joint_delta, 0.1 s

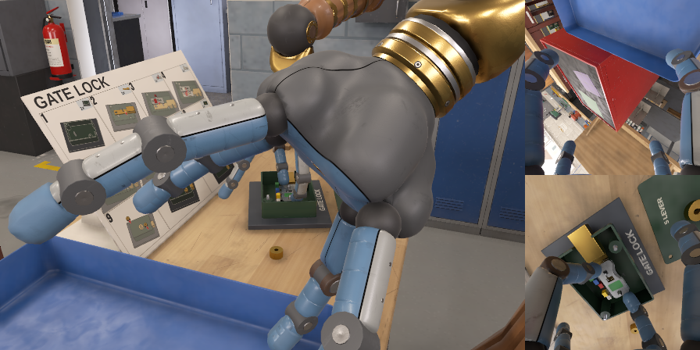R joints 40 40 -104 88 39 -80 -51, 553 -56 900, 1 0 -100, -35 94 0, 52, tips 0 -36 178, 115 0 177, 1 36 179, -126 0 173. L joints 14 -14 10 121 0 -57 15, 586 482 1090, 69 32 -64, -49 -45 -75, 195, tips 0 110 179, 110 0 179, 0 -110 179, -110 0 179. Torso joints 659. Base. Camera 517 700 1274, 10 -90 -42, -99 -10 -2

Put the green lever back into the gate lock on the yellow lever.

R500500500501500499500485t500513494i509500496m499479490r495500496 Lt500500500m500500500 B500500500
